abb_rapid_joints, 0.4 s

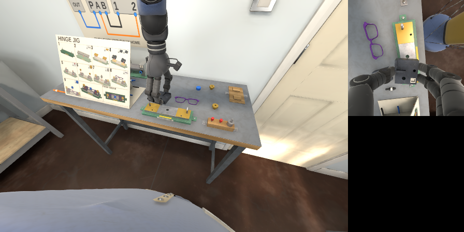R joints 135 -2 -103 113 -58 36 34, 489 233 104, -1 -1 -100, -100 8 1, 49, tips 0 -35 176, 15 37 178, -15 37 178. Torso joints 463. Base. Camera 128 29 427, 61 25 -75, 38 -93 0
MoveAbsJ [134.9,-1.6,-102.8,112.6,-58.5,36.4,33.9], vmax, fine, tool0;
g_MoveTo 49.5;
Set_thumb [0.0,-35.3,176.0];
Set_index [15.2,36.6,177.6];
Set_middle [-15.2,36.6,177.7];
Set_torso [463.2];
Set_base [0.0,0.0,0.0];

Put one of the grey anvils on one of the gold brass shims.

MoveAbsJ [135.2,-6.8,-102.5,109.1,-56.5,36.8,25.8], vmax, fine, tool0;
g_MoveTo 34.7;
Set_thumb [0.0,-5.7,164.9];
Set_index [15.2,11.6,170.6];
Set_middle [-15.2,12.6,171.2];
Set_torso [461.3];
Set_base [0.0,-0.1,0.0];
